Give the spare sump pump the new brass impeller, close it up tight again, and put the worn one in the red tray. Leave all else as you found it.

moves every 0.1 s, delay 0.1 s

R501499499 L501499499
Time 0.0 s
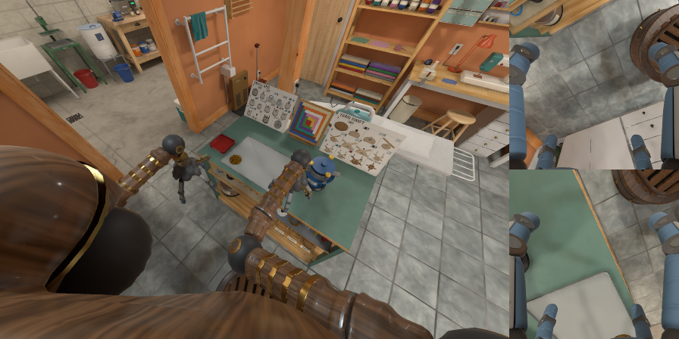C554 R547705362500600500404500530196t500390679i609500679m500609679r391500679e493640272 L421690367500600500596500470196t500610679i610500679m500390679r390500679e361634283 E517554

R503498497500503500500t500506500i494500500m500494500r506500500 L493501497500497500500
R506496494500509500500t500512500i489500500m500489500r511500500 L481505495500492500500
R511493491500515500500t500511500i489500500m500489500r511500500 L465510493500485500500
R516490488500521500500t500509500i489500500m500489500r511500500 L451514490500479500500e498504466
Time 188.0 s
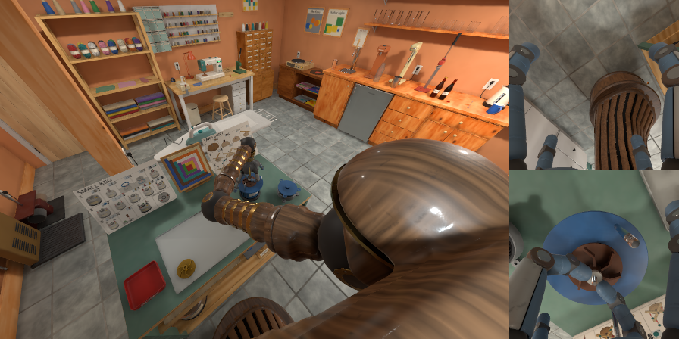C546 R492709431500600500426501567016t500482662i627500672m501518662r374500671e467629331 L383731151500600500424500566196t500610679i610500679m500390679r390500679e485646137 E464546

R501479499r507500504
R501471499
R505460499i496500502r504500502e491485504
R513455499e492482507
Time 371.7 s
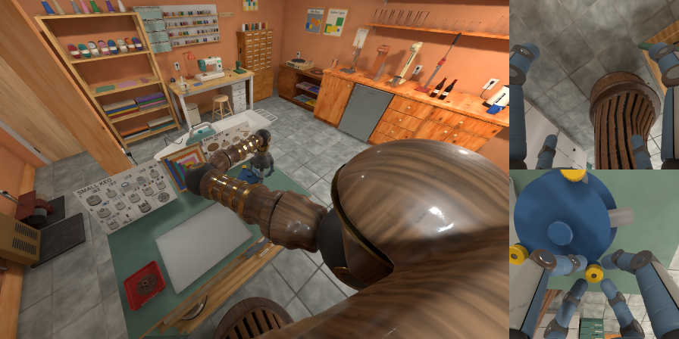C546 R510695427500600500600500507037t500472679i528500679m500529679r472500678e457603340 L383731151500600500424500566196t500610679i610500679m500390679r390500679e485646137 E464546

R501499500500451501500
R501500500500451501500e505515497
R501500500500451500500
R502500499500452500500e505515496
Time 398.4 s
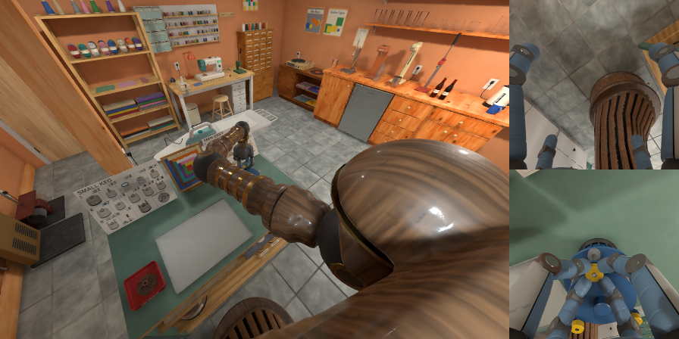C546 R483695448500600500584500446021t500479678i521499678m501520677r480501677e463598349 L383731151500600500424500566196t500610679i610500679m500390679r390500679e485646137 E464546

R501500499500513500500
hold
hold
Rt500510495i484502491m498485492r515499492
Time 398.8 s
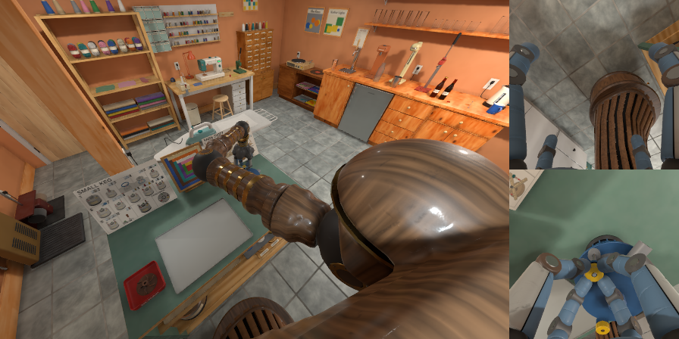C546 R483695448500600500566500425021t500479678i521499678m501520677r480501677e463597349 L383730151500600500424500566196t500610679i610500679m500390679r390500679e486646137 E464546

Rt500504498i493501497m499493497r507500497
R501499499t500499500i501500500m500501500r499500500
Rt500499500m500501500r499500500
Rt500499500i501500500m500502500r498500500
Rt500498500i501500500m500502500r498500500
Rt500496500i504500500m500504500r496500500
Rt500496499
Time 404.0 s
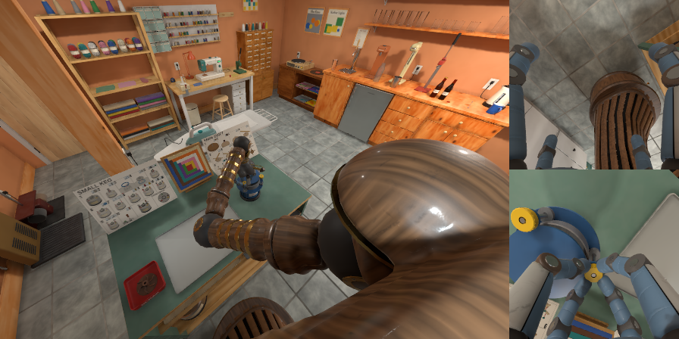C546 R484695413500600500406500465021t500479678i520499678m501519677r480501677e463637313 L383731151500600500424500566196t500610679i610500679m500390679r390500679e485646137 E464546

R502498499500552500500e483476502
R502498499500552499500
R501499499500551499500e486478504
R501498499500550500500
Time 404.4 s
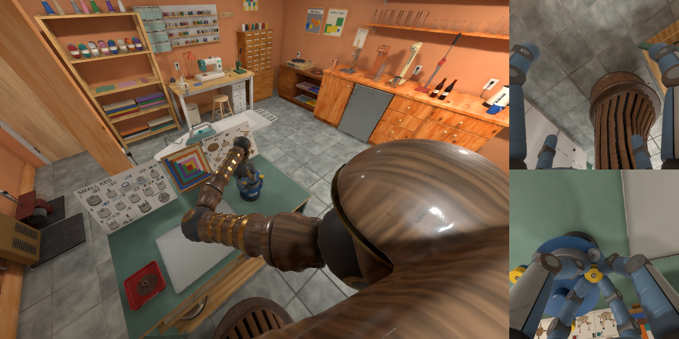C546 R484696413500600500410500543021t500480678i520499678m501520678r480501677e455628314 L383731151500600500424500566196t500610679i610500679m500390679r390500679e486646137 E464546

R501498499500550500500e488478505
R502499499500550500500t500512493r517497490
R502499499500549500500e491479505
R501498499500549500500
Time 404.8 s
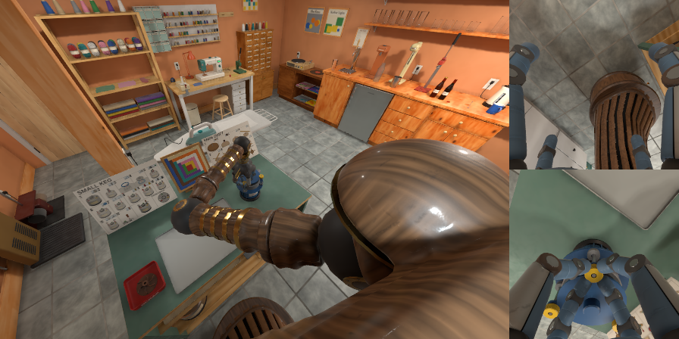C546 R484695413500600500464500593021t500480678i520500678m501520678r480501677e450618315 L383731151500600500424500566196t500610679i610500679m500390679r390500679e486646137 E464546

R501498499500550500500
R501498499500550500500e493481506
R501498499500550500500
R501498499500549500500i483501491m498483490r516496491e495482506
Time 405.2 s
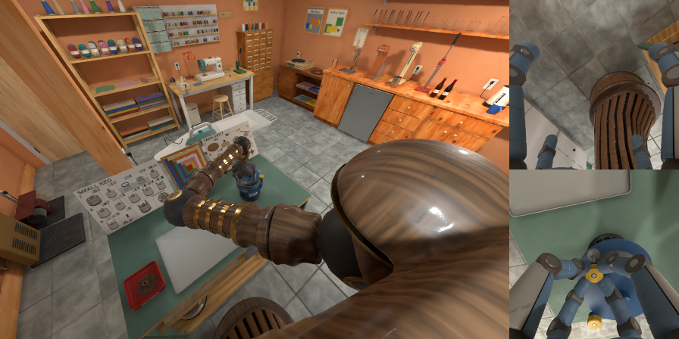C546 R484695413500600500538500592021t500480678i520500678m501520678r480501677e447610318 L383731151500600500425500566196t500610679i610500679m500390679r390500679e485646137 E464546

R501498499500548500500
R501499499500548500500e496483506
R501498499500548500500
R501498499500548500500
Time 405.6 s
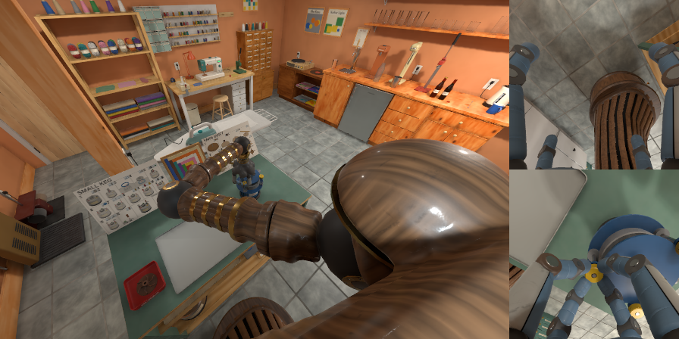C546 R484695413500600500591500542021t500480678i520500678m501520678r480501677e445602320 L383731151500600500425500566196t500610679i610500679m500390679r390500679e485646137 E464546

R501498499500547500500e498486506
R501498499500547500500
R501498499500548500500
R501498500500548500500i482503490m495483491r515494492e499486506
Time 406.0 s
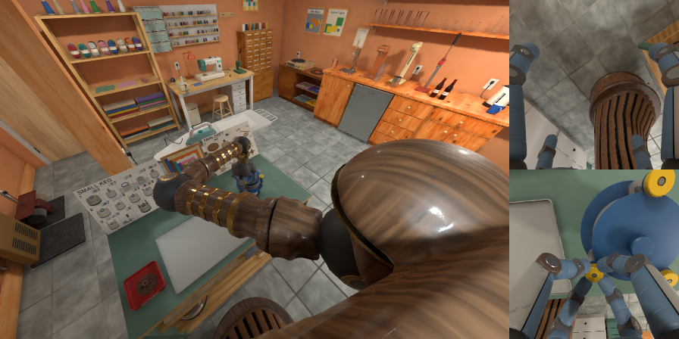C546 R485695413500600500596500472020t500480678i520498678m503520677r481502677e444596322 L383731151500600500424500566196t500610679i610500679m500390679r390500679e485646137 E464546

R501498500500548500500
R501499500500548500500
R501498500500548500500i481506490m492484491r514492492e500488506
R501498500500548500500i481508489m490484490r513490492
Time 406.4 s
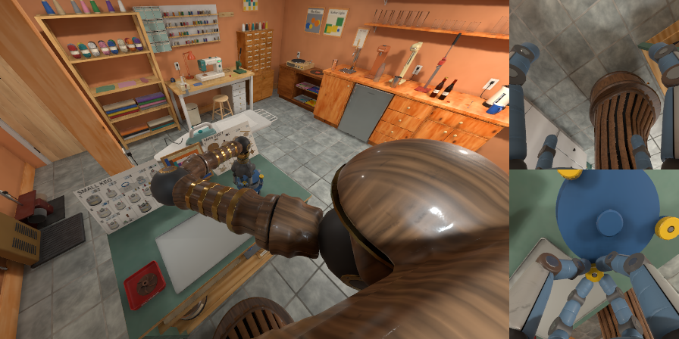C546 R484696413500600500553500415020t500480678i521496678m505519677r482504677e443592324 L383731151500600500424500566196t500610679i610500679m500390679r390500679e486646137 E464546

R502499500500546500500
R502499499500531500500t501512493i481511489m488484490r513487492e500492503
R501499499500498500500
Rt501513493i482514489m485484491r513485492
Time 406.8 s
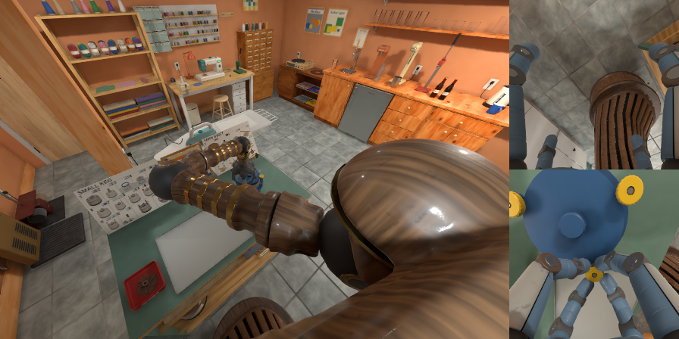C546 R484696413500600500506500400020t500479678i520494678m506519677r482505676e443588326 L383731151500600500424500566196t500610679i610500679m500390679r390500679e486646137 E464546

hold
R501499500
Rt501512494i482514490m486484491
Rt501511494i483508491m492485491r514492492
Rt501505498i493504497m496493497r506496497
Rt500499500i500500499m500500499r500499500
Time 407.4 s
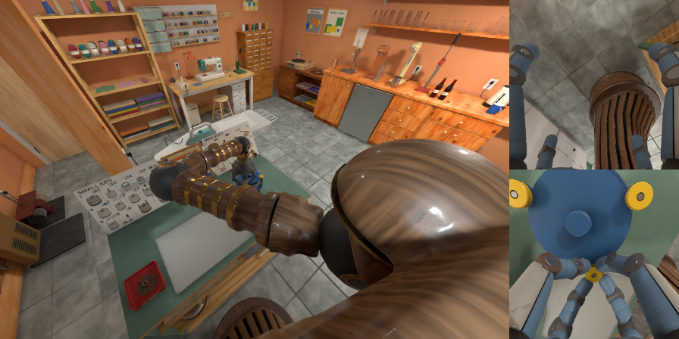C546 R484696413500600500516500401021t500479678i520496678m504519677r481503677e443588325 L383731151500600500424500566196t500610679i610500679m500390679r390500679e485646137 E464546

Ri501500500m499501500r499499500
Rt500501500i499501500m499499500r500499500
R502491499500501501500t500500499i499501500m498499500r500499500
R502481500t500498499i501501499m498501499r498499499
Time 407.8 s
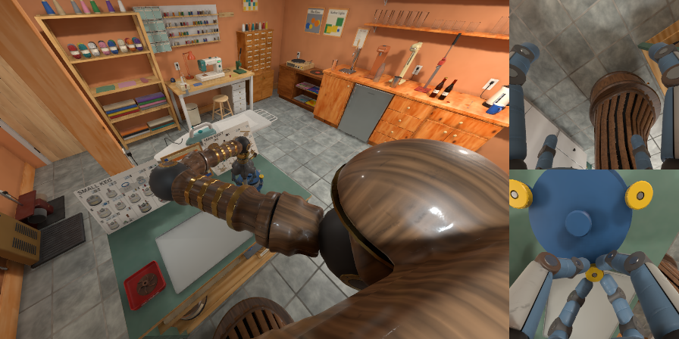C546 R484696414500600500515500401024t500478678i522495678m506521678r480504677e443588326 L383731151500600500424500566196t500610679i610500679m500390679r390500679e485646137 E464546

R507469505t500491499i508502499m498509499r491499500
R513460512t500486501i515503500m497516501r484498501
R523461523t500482501i519503501m497520502r480498502
R532469531t500482501i520503501m497520502r479498502e517485533
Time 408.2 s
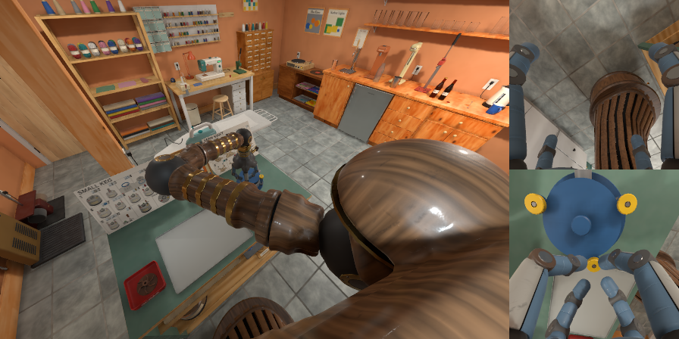C546 R487683416499600500514500401039t500470678i528497677m503528677r472503677e443582327 L383731151500600500424500566196t500610679i610500679m500390679r390500679e486646137 E464546

R536474536t500482501i520502501m499520501r480498501e522486538
R537474537t500482500i520501500m499520500r480499500e525489538
R536474536t500488500i514500500r487499500e527492536
R535474534e528492534
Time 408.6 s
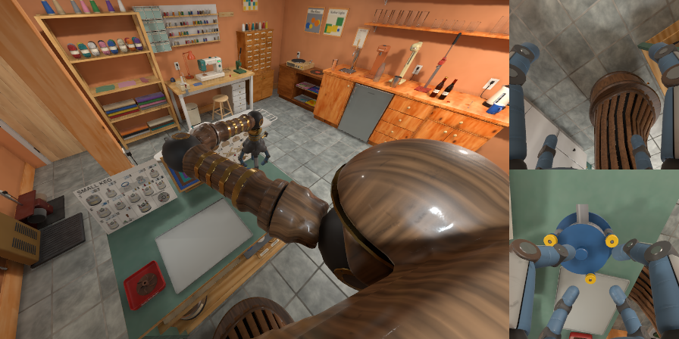C546 R501670431500600500514500401086t500447679i552500679m501552679r448500679e452576343 L383730151500600500424500566196t500610679i610500679m500390679r390500679e485646137 E464546

R532477531e528491532
R528480527e525493526
R521484521e519494518
R515490514e515496514
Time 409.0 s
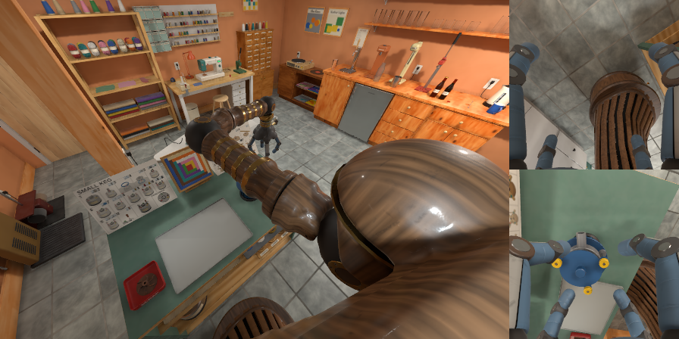C546 R515660445499600499514499401100t500440679i560500678m500560679r441500679e464572356 L383731151500600500424500566196t500610679i610500679m500390679r390500679e485646137 E464546

R508495507
R503497501
hold
hold
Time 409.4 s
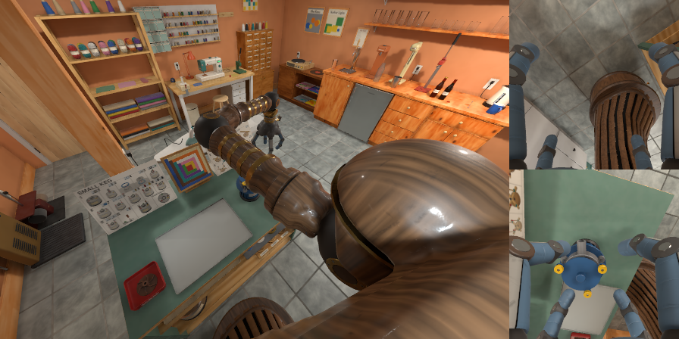C546 R518658449499600499514500401100t500440679i560500678m500560679r441500679e468572360 L383731151500600500424500566196t500610679i610500679m500390679r390500679e485646137 E464546

R500499499
hold
hold
R500500500
hold
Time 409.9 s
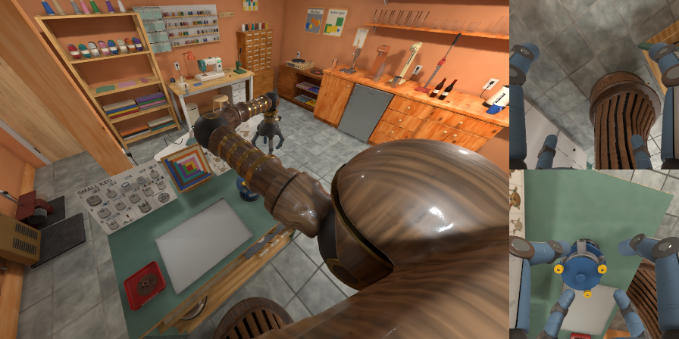C546 R518658449499600500514500401100t500440679i560500678m500560679r441500679e468572360 L383731151500600500424500566196t500610679i610500679m500390679r390500679e485646137 E464546

hold
hold
hold
hold
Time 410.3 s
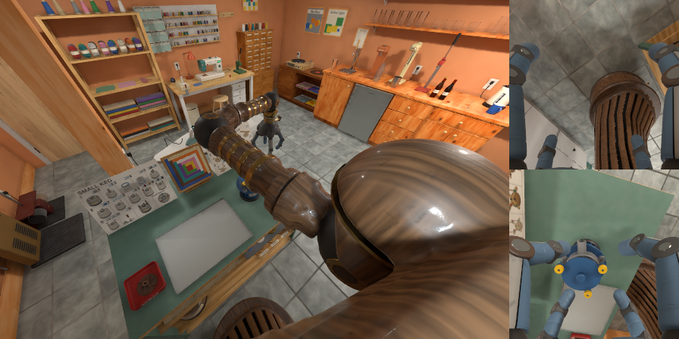C546 R518658449500600500514500401100t500440679i560500678m500560679r441500679e468572360 L383731151500600500424500566196t500610679i610500679m500390679r390500679e485646137 E464546

hold
hold
hold
hold
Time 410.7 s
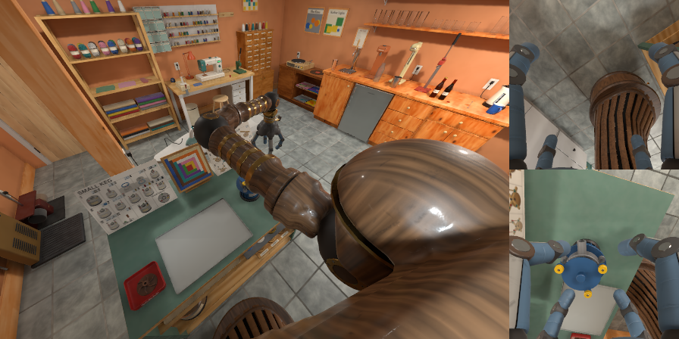C546 R518658449499600500514500401100t500440679i560500678m500560679r441500679e468572360 L383731151500600500424500566196t500610679i610500679m500390679r390500679e485646137 E464546

done
